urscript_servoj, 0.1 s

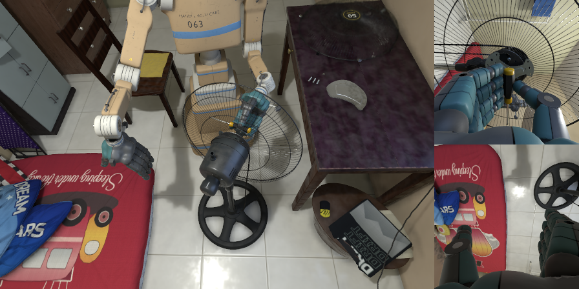R joints 51 30 62 17 -107 -81, 662 -428 787, 4 -17 -98, 20 97 -16, 156, tips 0 -96 181, 43 93 184, 14 93 184, -14 93 184, -43 93 184. L joints -1 -2 110 -112 38 -62, 588 83 842, 83 -56 0, 2 4 100, 20, tips 0 28 180, 43 -18 183, 14 -18 183, -14 -18 183, -43 -18 183. Torso joints 398. Camera 1178 -23 1695, -52 -1 -86, 12 99 -9
servoj([0.8832, 0.5243, 1.0762, 0.3004, -1.8728, -1.4172]) # right
rq_move(0) # right
set_thumb([0.000, -0.096, 0.181]) # right
set_index([0.043, 0.093, 0.184]) # right
set_middle([0.014, 0.093, 0.184]) # right
set_ring([-0.014, 0.093, 0.184]) # right
set_little([-0.043, 0.093, 0.184]) # right
servoj([-0.0106, -0.0359, 1.9159, -1.9626, 0.6634, -1.0841]) # left
rq_move(222) # left
set_thumb([0.000, 0.028, 0.180]) # left
set_index([0.043, -0.018, 0.183]) # left
set_middle([0.014, -0.018, 0.183]) # left
set_ring([-0.014, -0.018, 0.183]) # left
set_little([-0.043, -0.018, 0.183]) # left
set_torso([0.398])

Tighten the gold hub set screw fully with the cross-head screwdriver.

servoj([0.0172, -0.0509, 1.8899, -1.9826, 0.6597, -1.0815]) # left
rq_move(246) # left
set_thumb([0.000, 0.022, 0.178]) # left
set_index([0.043, -0.015, 0.182]) # left
set_middle([0.014, -0.016, 0.183]) # left
set_ring([-0.014, -0.016, 0.183]) # left
set_little([-0.043, -0.015, 0.182]) # left
